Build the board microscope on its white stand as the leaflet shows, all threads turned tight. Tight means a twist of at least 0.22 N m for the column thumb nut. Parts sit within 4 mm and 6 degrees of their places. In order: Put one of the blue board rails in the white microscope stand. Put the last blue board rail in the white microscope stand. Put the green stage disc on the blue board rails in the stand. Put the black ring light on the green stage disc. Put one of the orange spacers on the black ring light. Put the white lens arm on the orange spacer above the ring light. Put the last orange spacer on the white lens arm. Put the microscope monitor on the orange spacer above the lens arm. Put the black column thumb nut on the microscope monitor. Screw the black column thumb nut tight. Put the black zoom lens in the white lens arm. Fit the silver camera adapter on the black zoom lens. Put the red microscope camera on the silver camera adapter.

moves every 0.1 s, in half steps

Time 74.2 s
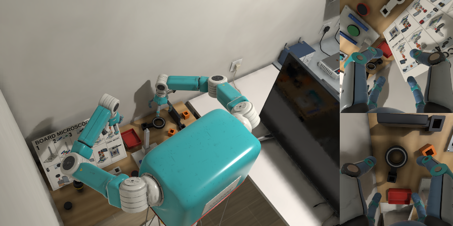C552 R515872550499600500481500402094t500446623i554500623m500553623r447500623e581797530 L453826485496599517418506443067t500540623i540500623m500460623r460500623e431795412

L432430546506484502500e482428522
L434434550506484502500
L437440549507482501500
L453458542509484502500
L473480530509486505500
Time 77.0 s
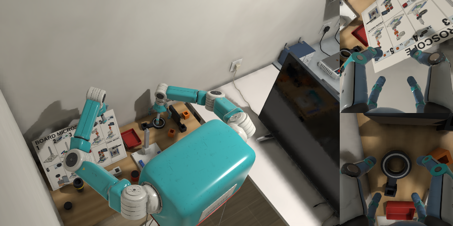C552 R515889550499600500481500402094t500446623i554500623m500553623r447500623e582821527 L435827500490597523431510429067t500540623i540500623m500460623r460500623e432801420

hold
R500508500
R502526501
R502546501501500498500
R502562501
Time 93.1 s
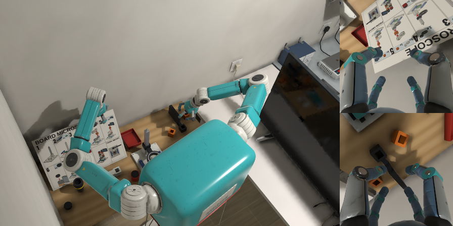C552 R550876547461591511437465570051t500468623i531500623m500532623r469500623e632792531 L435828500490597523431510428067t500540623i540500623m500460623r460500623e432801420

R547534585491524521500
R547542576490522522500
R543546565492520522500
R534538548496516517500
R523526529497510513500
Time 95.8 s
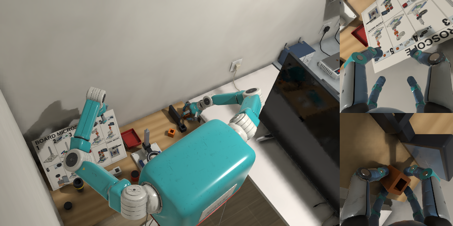C552 R556904566445583512458460582041t500473623i526500623m500527623r474500623e630812526 L435828500490597523431510428067t500540623i540500623m500460623r460500623e432800420

Rt500505500i499500500m500496500r501500500
Rt500499500m500495500
Rt500503499i494500498m500496499r506500498
Rt500506498i489500496m500492497r511500496
Rt500507498
hold
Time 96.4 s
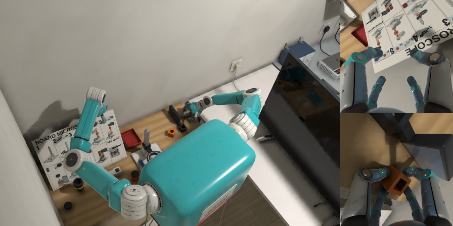C552 R557904566446583512458460582036t500475623i525500623m500525623r475500623e630812526 L435828500490597523431510428067t500540623i540500623m500460623r460500623e432800420

R500498497
hold
hold
hold
L501496498
R500488500e505504491 L501488498e501496498
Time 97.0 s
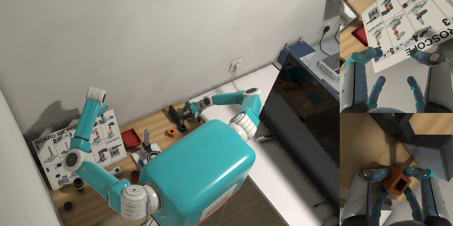C552 R556904566446583512458460582036t500475623i525500623m500524623r475500623e630812526 L435828500490597523431510428067t500540623i540500623m500460623r460500623e432800420

R500472500e511504480 L501470498e503480500
R501456498e514496476 L501454498e503466500
R503446497e516488477 L501446498e502458501
R501450498e511486480 L501452498e502462501
R503456500e507486482 L501458498e501464498
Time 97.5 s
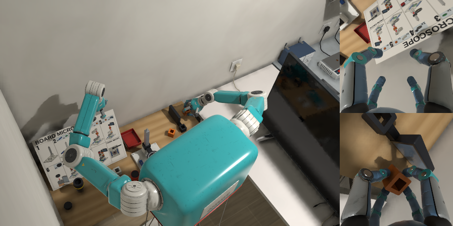C552 R556893566446583512458460582034t500476623i524500623m500524623r477500623e633810521 L435817500490597523431510428067t500540623i540500623m500460623r460500623e432792421

R501460498e502486481 L501460498e501466498
R501464498e498490480 L501464498e501468498
R501478498e494502479 L503478500e503478497
Re496510486
L501498498
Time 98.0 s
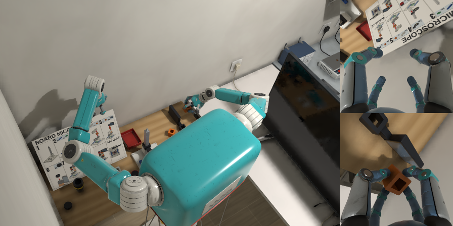C552 R557886566445583512458460582034t500476623i524500623m500524623r477500623e633809516 L435810500490597523431510428067t500540623i540500623m500460623r460500623e433784421

hold
Rt500504498r507500498
hold
R496486492
R487472482
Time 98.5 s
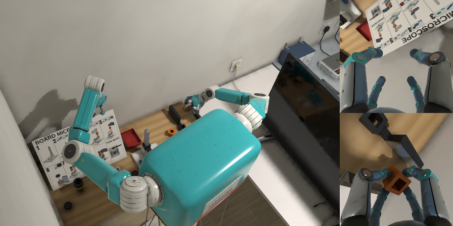C552 R556886565445583512458460582034t500476622i524500623m500524623r477500623e634809516 L435810500490597523431510428067t500540623i540500623m500460623r460500623e433785420

R478456467
R470438455
R463430444
R456430436
R453436431
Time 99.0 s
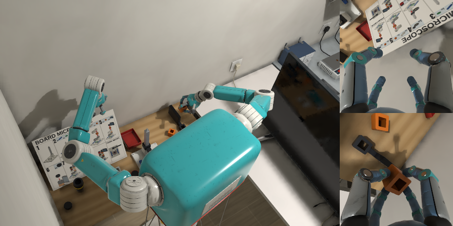C552 R547870553445583513458460582034t500476622i524500623m500524623r477500623e638803517 L435810500490597523431510428067t500540623i540500623m500460623r460500623e433785420

R448440430498502499500
R447442429
R447442429
R446444430
R444446429
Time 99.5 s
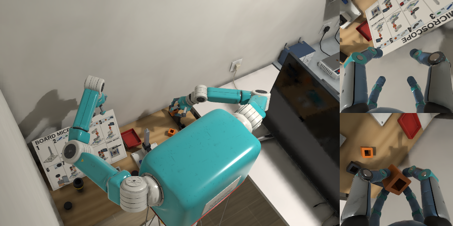C552 R533855534446583513459461582034t500476622i524500623m500524623r477500623e633806518 L435810500490597523431510428067t500540623i540500623m500460623r460500623e433785420

R441448429
R440448428
R438450430m501493497
R438452430498500499500
R436454430
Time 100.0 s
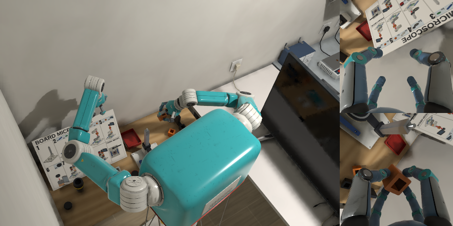C552 R518843517446583513459461582034t500476622i524500623m500524622r477500623e614813521 L435810500490597523431510428067t500540623i540500623m500460623r460500623e433785420

R434458429
R433472433500502497500
R437492441501502496500
R454510458503500497500
R479524481
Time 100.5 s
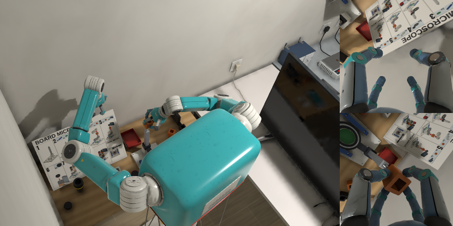C552 R499838499449585513458462583034t500476622i524500623m500524622r477500623e589817518 L435810500490597523431510428067t500540623i540500623m500460623r460500623e433785420

R498524496
hold
hold
hold
R501498498499500494500
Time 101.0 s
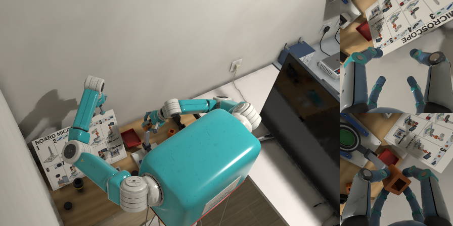C552 R499841498449585513458462582034t500476622i524500623m500524622r477500623e589819517 L435810500490597523431510428067t500540623i540500623m500460623r460500623e433785420

R501498498498500490500
R497496497496498486500
R496498499495498483500i492500498m501494498
R498500499494498482500
R498502499495500483500
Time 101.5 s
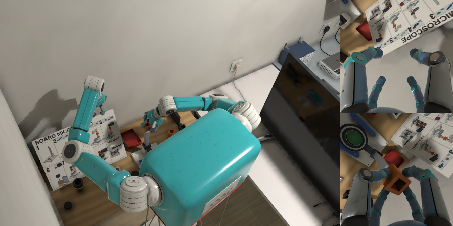C552 R498842498460591509453471583034t500476622i524500623m500524622r477500623e583816518 L435810500490597523431510428067t500540623i540500623m500460623r460500623e433785420

R498510499498500490500
R500518497
R503512497
R504502498m501494498
Rm501494498
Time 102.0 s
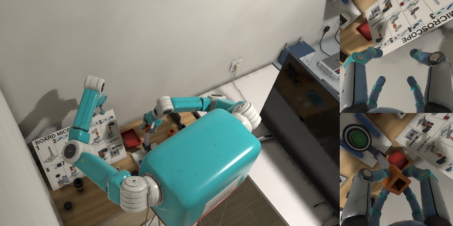C552 R498845498464593508452474584034t500476622i524500623m500524622r477500623e582816517 L435810500490597523431510428067t500540623i540500623m500460623r460500623e433785420

Rm501494498
hold
R501500498
R501506498
R501508498
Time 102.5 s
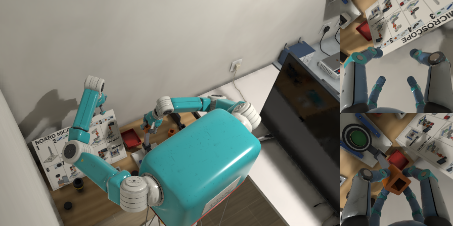C552 R498846498464593508452474584034t500476622i524500623m500524622r477500623e582817517 L435810500490597523431510428067t500540623i540500623m500460623r460500623e433785420

R501506498
R501506498
R501508498
R501508498
R501508498
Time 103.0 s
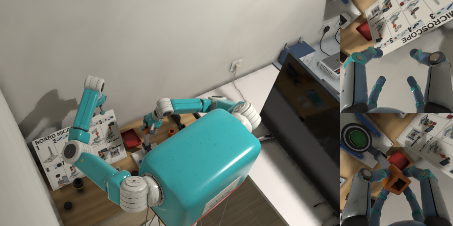C552 R498848498464593508452474584034t500476622i524500623m500524622r477500623e583818517 L435810500490597523431510428067t500540623i540500623m500460623r460500623e433785420

hold
hold
hold
R501502498502500501500
R501512498504500508500
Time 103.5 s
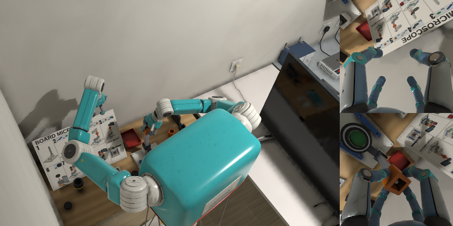C552 R498850498464593509452474583034t500476622i524500623m500524622r477500623e583818516 L435810500490597523431510428067t500540623i540500623m500460623r460500623e433785420

R501520498503500515500
R503526500503500518500
R503530500505500519500
R501534498505500519500
R500546500504500514500
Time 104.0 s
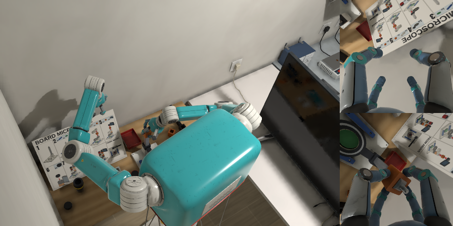C552 R499857498450586512457463582034t500477622i524500624m500525623r477500623e593824513 L435810500490597523431510428067t500540623i540500623m500460623r460500623e433785420

R500564500
R499574502
R499576502
R499564502
R499544502500500500500
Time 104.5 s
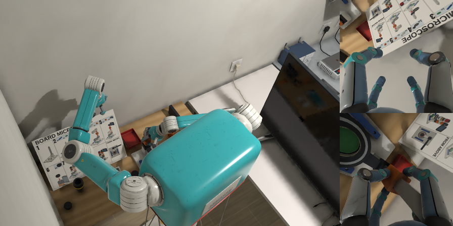C552 R499875498448585512457462582035t500476622i524500624m500525623r477500622e597829506 L435810500490597523431510428067t500540623i540500623m500460623r460500623e433785420

R499526502
hold
hold
hold
R500498500500500500500
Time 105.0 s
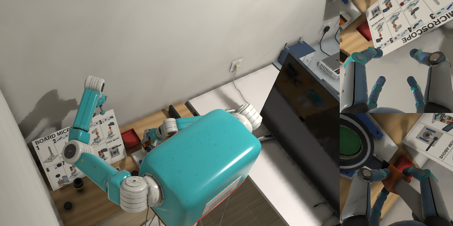C552 R499878498449585512457462582035t500476622i524500624m500525623r477500622e597830505 L435810500490597523431510428067t500540623i540500623m500460623r460500623e433785420

hold
hold
hold
R501498498500500500500
hold
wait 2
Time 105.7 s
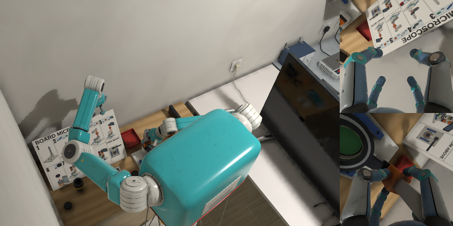C552 R499878498449585512457463582035t500477622i525500624m500525623r477500623e597830506 L435810500490597523431510428067t500540623i540500623m500460623r460500623e433785420

Rt500503499i493500497m500495498r505500498 L502498494499496502500t500502500i502500500m500497500r497500500
Rt500501500i498500500m500499500r502500500 L504506488495490503500
Rt500499500i501500500m500501500r499500500 L504530473487486503500t500502500m500498500
Rt500497500i502500500m500502500r498500500 L504556460483486499500e491514482
Rt500496500i503500500m500503500r496500500 L502572450483486496500e487524472
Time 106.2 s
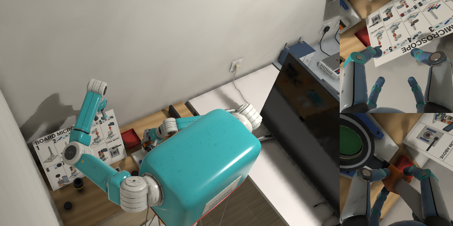C552 R499878498449585512457463582038t500475622i526500624m500526623r476500623e597830506 L435817494487598514437503422071t500542623i542500623m500458623r457500623e432787419

R501496498t500495500i505500499m500504499r494500500 L500578446484488495500e491538467
R510482498500500503500t500495501i507500499m500505500r493500500 L501582447485488493500
R522468498t500496501i505500499 L505582450486490492500
R542454505506496502500t500497501 L503582451486490492500
R553446517510490503500m500502500 L503582451488488493500
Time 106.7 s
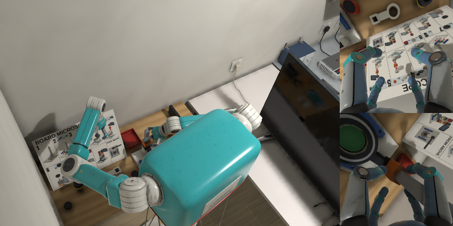C552 R503873498448584513457461581049t500469623i534500623m500531623r468500623e602828507 L436840480493600499446495416071t500542623i542500623m500458623r457500623e431798410

R561450539516482503500 L502582453489488491500
R565460560520476504500t500499500i496500499 L505584455488488490500
R558462572523474506500e575430547 L504584457488488490500
R548464577523474506500i499500500 L505584458489486491500
R536464583523474506500 L505586458488484490500
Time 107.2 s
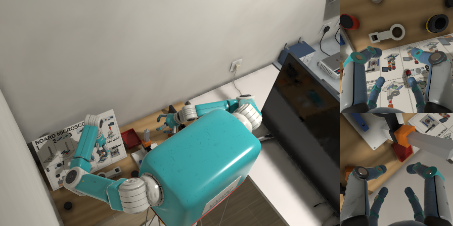C552 R519861514441579516443445562052t500467623i533500623m500533623r468500623e621812519 L437864468502599488456490411071t500542623i542500623m500458623r457500623e434809402

R527464588522474505500 L507586459486482492500
R516466595522474505500 L509582463488482493500
R506472597523476503500 L509576469488482493500
R495478596523478503500 L508558478491484495500
R487486595522480502500 L504536485494490498500
